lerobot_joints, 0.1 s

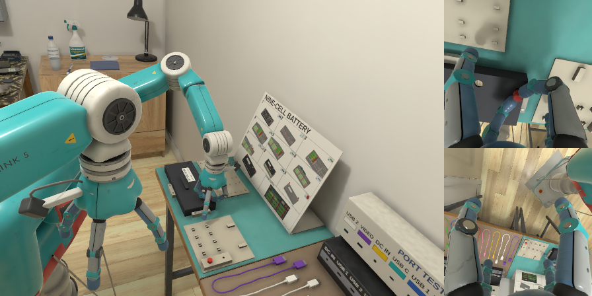R joints 151 75 -105 106 138 -99 -33, 345 -238 329, 0 0 -100, 0 100 0, 126, tips 0 -73 123, 72 0 123, 0 72 123, -72 0 123. L joints 115 55 -111 103 -68 64 51, 472 197 37, -1 0 -100, 99 -13 -1, 8, tips 0 11 110, 76 0 122, 0 -11 110, -76 0 122. Torso joints 305. Base. Camera 484 -544 699, 1 85 -53, 99 6 11
{"right_j1.pos": 151.0, "right_j2.pos": 75.0, "right_j3.pos": -104.5, "right_j4.pos": 105.5, "right_j5.pos": 138.4, "right_j6.pos": -99.5, "right_j7.pos": -33.4, "right_grip.pos": 100, "right_thumb_x.pos": 0.0, "right_thumb_y.pos": -72.6, "right_thumb_z.pos": 123.2, "right_index_x.pos": 72.4, "right_index_y.pos": 0.0, "right_index_z.pos": 123.3, "right_middle_x.pos": 0.0, "right_middle_y.pos": 72.4, "right_middle_z.pos": 123.3, "right_ring_x.pos": -72.4, "right_ring_y.pos": 0.0, "right_ring_z.pos": 123.3, "left_j1.pos": 114.6, "left_j2.pos": 55.4, "left_j3.pos": -110.8, "left_j4.pos": 102.9, "left_j5.pos": -67.8, "left_j6.pos": 64.1, "left_j7.pos": 51.5, "left_grip.pos": 7, "left_thumb_x.pos": 0.0, "left_thumb_y.pos": 10.7, "left_thumb_z.pos": 110.0, "left_index_x.pos": 75.6, "left_index_y.pos": 0.0, "left_index_z.pos": 121.5, "left_middle_x.pos": 0.0, "left_middle_y.pos": -11.1, "left_middle_z.pos": 110.0, "left_ring_x.pos": -75.7, "left_ring_y.pos": 0.0, "left_ring_z.pos": 121.8, "t1.pos": 305.2, "forward.pos": 0.0, "left.pos": 0.0, "turn_left.pos": 0.0}

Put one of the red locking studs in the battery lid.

{"right_j1.pos": 151.0, "right_j2.pos": 75.0, "right_j3.pos": -104.5, "right_j4.pos": 105.5, "right_j5.pos": 138.4, "right_j6.pos": -99.5, "right_j7.pos": -33.4, "right_grip.pos": 100, "right_thumb_x.pos": 0.0, "right_thumb_y.pos": -72.5, "right_thumb_z.pos": 123.2, "right_index_x.pos": 72.3, "right_index_y.pos": 0.0, "right_index_z.pos": 123.3, "right_middle_x.pos": 0.0, "right_middle_y.pos": 72.3, "right_middle_z.pos": 123.3, "right_ring_x.pos": -72.3, "right_ring_y.pos": 0.0, "right_ring_z.pos": 123.3, "left_j1.pos": 114.2, "left_j2.pos": 55.3, "left_j3.pos": -110.9, "left_j4.pos": 103.0, "left_j5.pos": -68.3, "left_j6.pos": 63.5, "left_j7.pos": 51.8, "left_grip.pos": 0, "left_thumb_x.pos": 0.0, "left_thumb_y.pos": 6.0, "left_thumb_z.pos": 106.6, "left_index_x.pos": 76.1, "left_index_y.pos": 0.0, "left_index_z.pos": 121.2, "left_middle_x.pos": 0.0, "left_middle_y.pos": -2.9, "left_middle_z.pos": 104.7, "left_ring_x.pos": -75.1, "left_ring_y.pos": 0.0, "left_ring_z.pos": 122.1, "t1.pos": 305.2, "forward.pos": 0.0, "left.pos": 0.0, "turn_left.pos": 0.0}
